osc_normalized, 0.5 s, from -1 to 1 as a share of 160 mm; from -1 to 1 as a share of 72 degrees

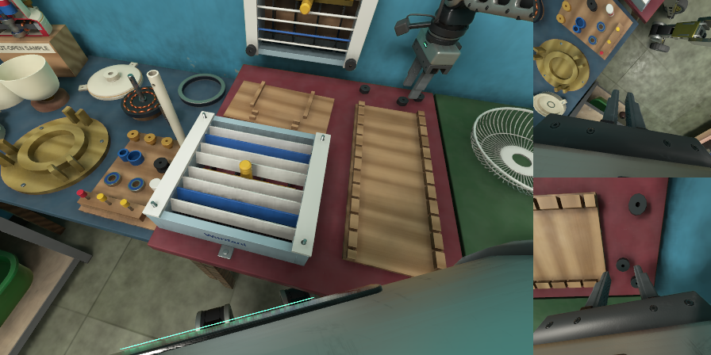R 529 -495 56, -1 0 -100, 96 -29 -1, 42. L 340 349 277, 0 0 -100, -100 0 0, 13. Base. Head -13 57. Camera 108 -16 442, 52 -12 -84, -23 -97 0

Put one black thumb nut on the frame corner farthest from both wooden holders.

[-0.001, 0.000, -0.033, 0.000, 0.000, 0.000, 0.24, 0.000, 0.000, 0.000, 0.000, 0.000, 0.000, 0.77, 0.000, 0.000, 0.000, 0.000, 0.000]
